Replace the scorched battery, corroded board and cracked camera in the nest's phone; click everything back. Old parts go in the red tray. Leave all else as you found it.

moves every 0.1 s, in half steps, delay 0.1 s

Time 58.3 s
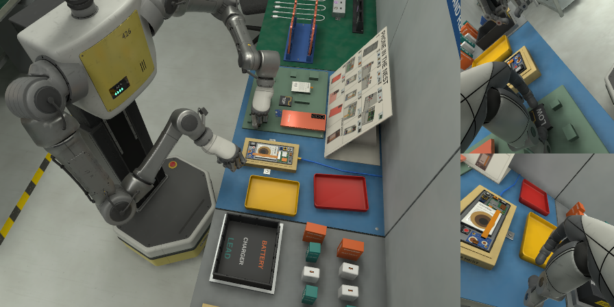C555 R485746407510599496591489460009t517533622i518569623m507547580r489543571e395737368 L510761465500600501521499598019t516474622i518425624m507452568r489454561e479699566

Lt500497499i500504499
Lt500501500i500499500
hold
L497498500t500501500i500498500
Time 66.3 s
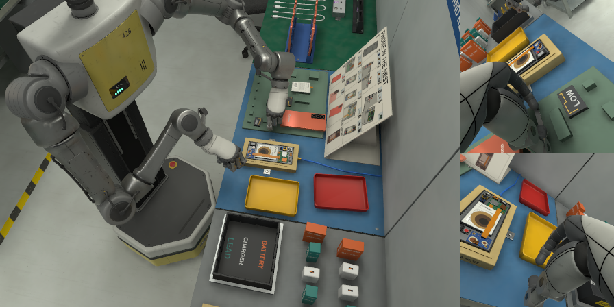C555 R485746407510599496591489460009t517533622i518569623m507547580r489543571e395737368 L523762462499600497518503598016t516472622i518428624m507451568r489454561e484700561

Lt500502500i500498500
Li500497500m500501503r500501503
Li500498500m500502507r500502506
Lm500502508r500503507
Li499500500m500501508r500502507
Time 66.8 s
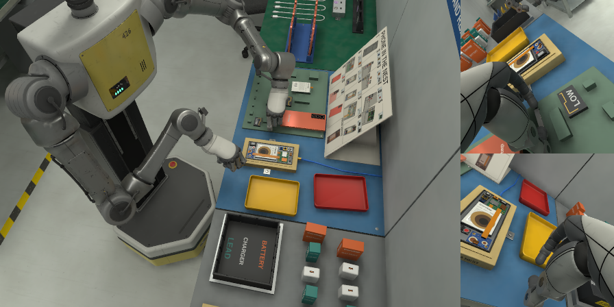C555 R485746407510599496591489460009t517533622i518569623m507547580r489543571e395737368 L523762462499600497518503598019t516473622i518425624m507453573r489455565e484700561

Lm500500505
Lm500500503r500500503
Lm500500502
L498494499
L498480499
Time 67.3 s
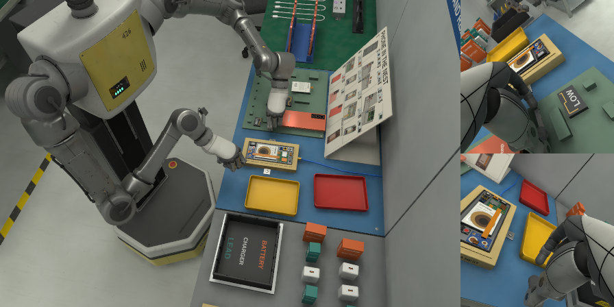C555 R485746407510599496591489460009t517533622i518569623m507547580r489543571e395737368 L523762462499600497518503598018t516474622i517425624m507453579r489457571e484700560

L498464496
L498454474500502500500
L502452448501506498500t500499500i500502500
L506468421503508500500t501495500i501505500
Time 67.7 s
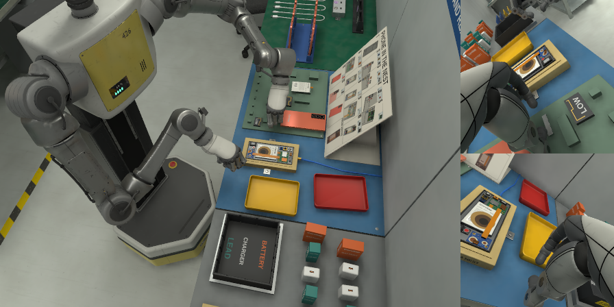C555 R485746407510599496591489460009t517533622i518569623m507547580r489543571e395737368 L523755460499600497519503598018t516474622i517425624m507453580r489457571e486698560

L507488403503508500500i501506500
L506496394501508498500t501495500i501506500
L506496394501510498500t501496500i501506500e543534398
L505496399501510498500t500496500
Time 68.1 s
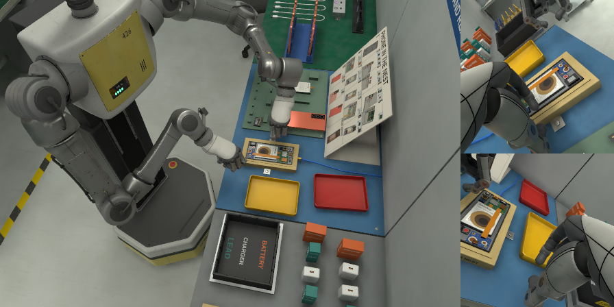C555 R485747407510599496591489460009t517533622i518569623m507547580r489543571e395737368 L525752440500600499525501597011t516469622i518430624m507453580r489457571e497704543

L506500409501508498500t500499500i500502499
L502510438501506498500t500496499i500505498m500500498r500500498
L499518467t500498500i499501500m500499500r500500501
L498514489t500498500i500502500r500499500
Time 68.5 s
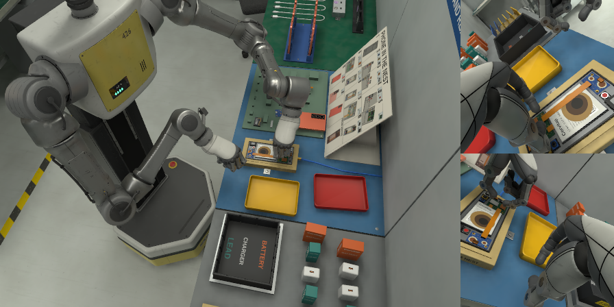C555 R485747407510599496591489460009t517533622i518569623m507547580r489543571e395737368 L526753421500600501531499595005t517466622i519435623m507453580r489457571e504708525

Lt500500501i500499501m500500501r500500501
L497504500i500499500m500500501
L498510499
L498512499
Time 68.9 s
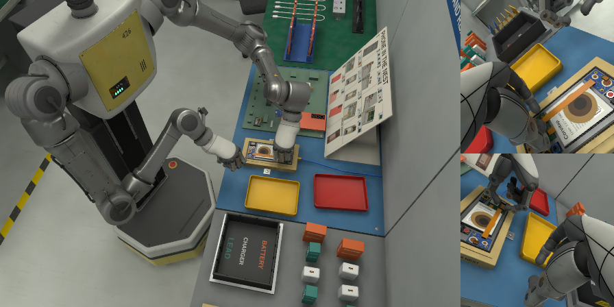C555 R485746407510599496591489460009t517533622i518569623m507547580r489543571e395737368 L527755420500600500531500595004t517464622i519435624m507453580r489456571e504709523

L497510500
L497506500
hold
hold
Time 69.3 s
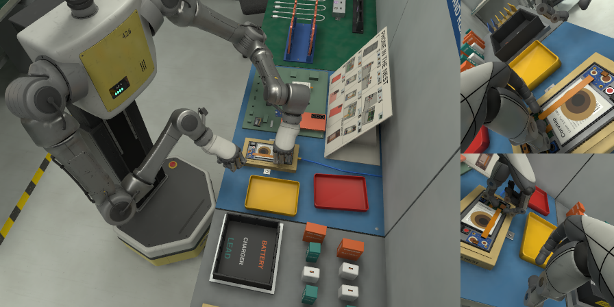C555 R485746407510599496591489460009t517533622i518569623m507547580r489543571e395737368 L527757420500600500531500595004t517464622i519434624m507453580r489457571e503710523

Lt500498500i500502500
Lt501495500i500505500
hold
Lt501495500i501505500
Lt501495500i501505500
